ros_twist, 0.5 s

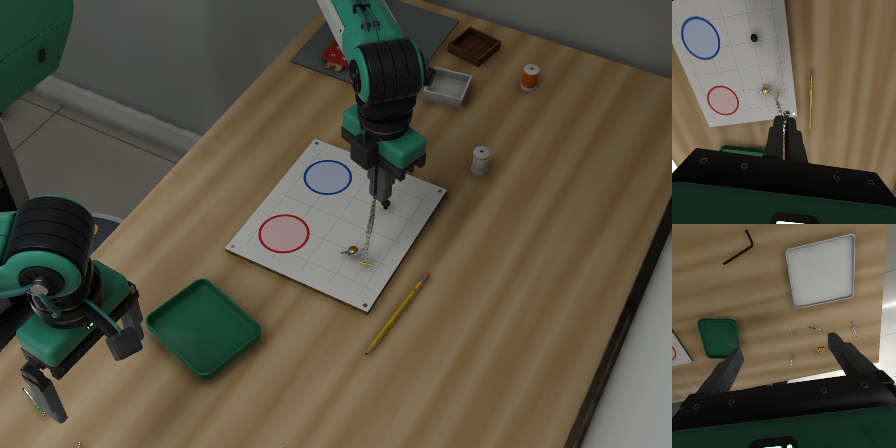R 665 -339 246, 0 0 -100, 0 -100 0, 110. L 751 111 178, -1 0 -100, 97 -25 -1, 4. Camera 1172 -637 1090, -36 55 -75, 84 55 0

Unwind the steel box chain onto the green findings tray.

right_twist: {linear: {x: 0.000, y: 0.000, z: 0.000}, angular: {x: 0.00, y: 0.00, z: 0.00}}
right_gripper: {position: 0.110}
left_twist: {linear: {x: -0.064, y: -0.108, z: 0.109}, angular: {x: 0.00, y: 0.00, z: 0.00}}
left_gripper: {position: 0.000}
